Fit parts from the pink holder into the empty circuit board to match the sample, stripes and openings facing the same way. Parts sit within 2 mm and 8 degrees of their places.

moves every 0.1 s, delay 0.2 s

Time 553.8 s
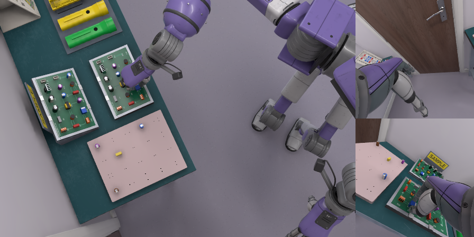C579 R469807338496600498409496459003t515534624i516560625m507544564r489542557e534751411 L578757237501600500553500585096t515512623i521394624m504394625r487393622e649745227

R500502500
R499502500
hold
R500500500
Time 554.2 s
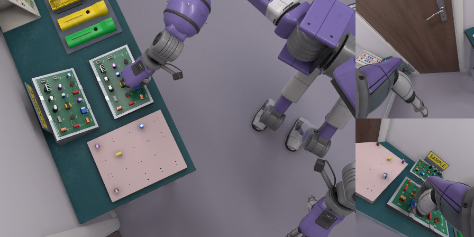C579 R469807338496600498409496459003t515534624i516560625m507544564r489542557e535751411 L578757237501600500553500585096t515512623i521394624m504394625r487393622e649745227

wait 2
R500501500t501503499i501496499
Rt500501500i500499500
R500501500t500499500i500501500
Rt500499500i500502500
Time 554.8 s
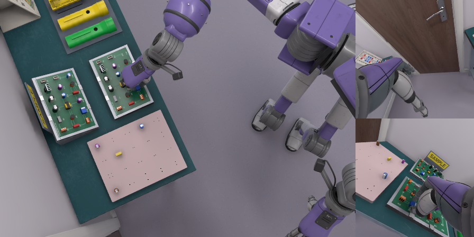C579 R469808338496600498409496459004t515534624i516560625m507544564r489542557e534751411 L578757237501600500553500585096t515512623i521394624m504394625r487393622e649745227

Rt500498500i500503500
R500500500t500497500i499503500
R500496500i499503500m500500501r500500501
R500492500m500500502r500499502
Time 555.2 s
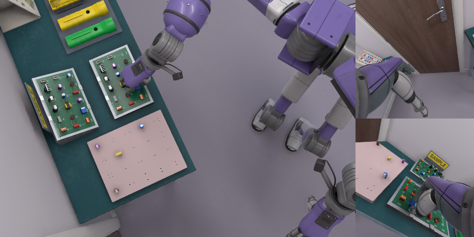C579 R469808338496600498409496459007t515532624i516562626m507544564r489542557e534751411 L578757237501600500553500585096t515512623i521394624m504394625r487393622e649745227

R499485499m500501503r500499504
R497480495500502500500m500501504r500499505
R489484482500509500500m500499507r500499505
R480492467500515500500m500498505r501499504
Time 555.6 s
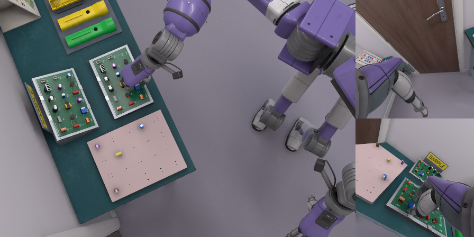C579 R469804338496600498409496459011t515529624i515565626m507545566r489541559e535751411 L578757237501600500553500585096t515512623i521394624m504394625r487393622e649745227

R472498455500520500500m499499504
R467499448500524501500r500500502
R466500445500526501500m500500502
R465500443500526501500e468489418
